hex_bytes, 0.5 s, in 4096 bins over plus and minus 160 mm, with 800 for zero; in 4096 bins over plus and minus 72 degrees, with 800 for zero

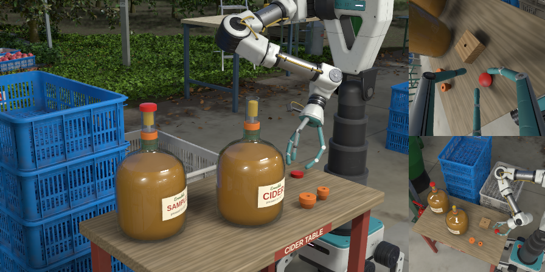R 303 640 1652, -36 76 -54, 42 65 64, 60, tips 0 -36 200, 32 18 200, -31 18 199. Camera 691, 0 32 95, 100 0 0

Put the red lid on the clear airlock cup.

7EC8798D1800800800A7E800800800800800800800800800
